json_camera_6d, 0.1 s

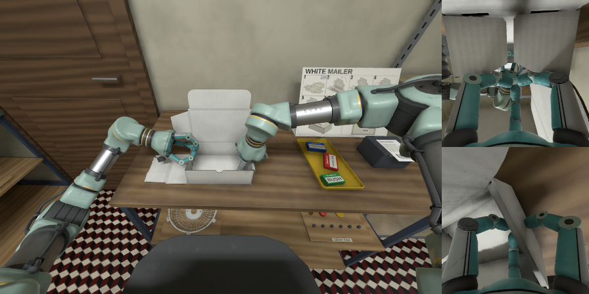R 91 56 607, -7 51 86, 51 76 -41, 21, tips 0 -17 131, 22 11 130, -13 3 126. L -82 14 565, 94 27 21, -14 -25 96, 10, tips 0 11 129, 7 -9 129, -14 -9 132. Base. Head 1 42. Camera 474, 0 -75 -67
{"right": {"position": [0.091, 0.056, 0.607], "rotation": [0.858, -0.406, 0.314, 0.509, 0.756, -0.412], "gripper": 0.021, "thumb": [0.000, -0.017, 0.131], "index": [0.022, 0.011, 0.130], "middle": [-0.013, 0.003, 0.126]}, "left": {"position": [-0.082, 0.014, 0.565], "rotation": [-0.307, 0.931, 0.196, -0.144, -0.249, 0.958], "gripper": 0.010, "thumb": [0.000, 0.011, 0.129], "index": [0.007, -0.009, 0.129], "middle": [-0.014, -0.009, 0.132]}, "base": [0.000, 0.000, 0.000], "head": [0.011, 0.726]}

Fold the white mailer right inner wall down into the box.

{"right": {"position": [0.096, 0.058, 0.607], "rotation": [0.856, -0.366, 0.365, 0.498, 0.774, -0.391], "gripper": 0.000, "thumb": [0.000, -0.002, 0.121], "index": [0.001, 0.000, 0.118], "middle": [-0.005, 0.002, 0.122]}, "left": {"position": [-0.081, 0.023, 0.574], "rotation": [-0.296, 0.938, 0.178, -0.138, -0.226, 0.964], "gripper": 0.017, "thumb": [0.000, 0.017, 0.132], "index": [0.014, -0.008, 0.132], "middle": [-0.015, -0.009, 0.132]}, "base": [0.000, 0.000, 0.001], "head": [0.011, 0.726]}
